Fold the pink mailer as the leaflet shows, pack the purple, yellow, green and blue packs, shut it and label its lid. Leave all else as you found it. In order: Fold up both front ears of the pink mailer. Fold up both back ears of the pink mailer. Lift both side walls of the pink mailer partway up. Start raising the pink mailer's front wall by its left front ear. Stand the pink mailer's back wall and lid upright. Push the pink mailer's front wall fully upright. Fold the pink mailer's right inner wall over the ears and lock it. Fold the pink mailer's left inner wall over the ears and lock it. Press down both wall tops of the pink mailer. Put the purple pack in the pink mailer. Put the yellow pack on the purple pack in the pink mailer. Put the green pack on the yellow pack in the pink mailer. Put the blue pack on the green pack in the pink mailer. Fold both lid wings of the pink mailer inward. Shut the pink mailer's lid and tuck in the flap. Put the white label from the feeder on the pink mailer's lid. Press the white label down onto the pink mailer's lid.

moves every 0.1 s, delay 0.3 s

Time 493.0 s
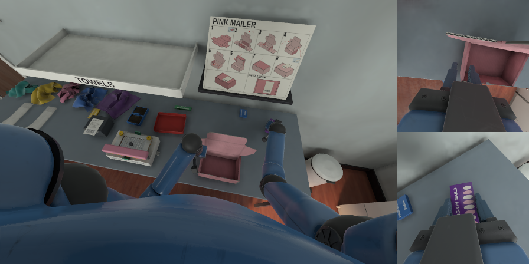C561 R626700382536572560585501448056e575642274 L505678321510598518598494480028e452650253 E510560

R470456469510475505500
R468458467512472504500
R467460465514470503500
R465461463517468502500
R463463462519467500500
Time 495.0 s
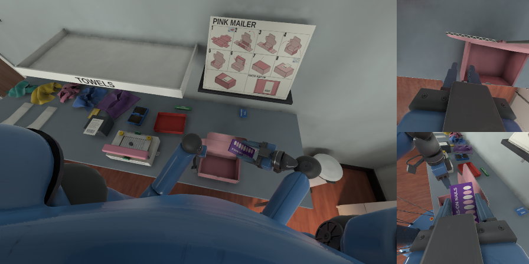C561 R548647315425549545539479589056e553649226 L505678321510598518598494480028e452651253 E510560

R485558501492495494500
R488558502492495494500
R489557503492495495500
R491553503494496496500
R494546503495497496500
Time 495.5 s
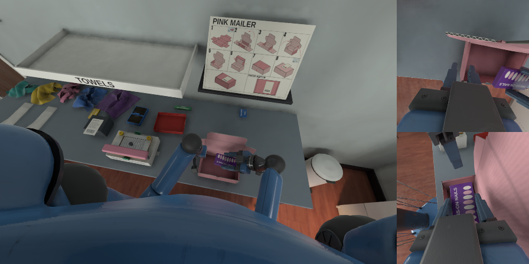C561 R536679313428565525525491596056e556649222 L505678321510598518598494480028e452651253 E510560

R497533502
R499521501499500499516
R500511500
hold
R500500499
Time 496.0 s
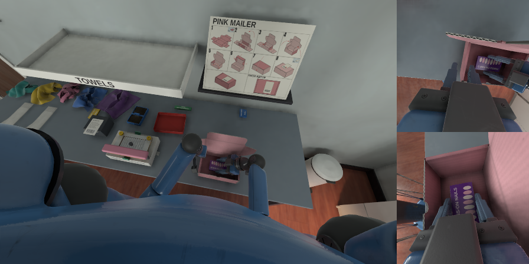C561 R531706314431572513518500598056e559650229 L505678321510598518598494480028e452650253 E510560

hold
R500500500
hold
hold
hold
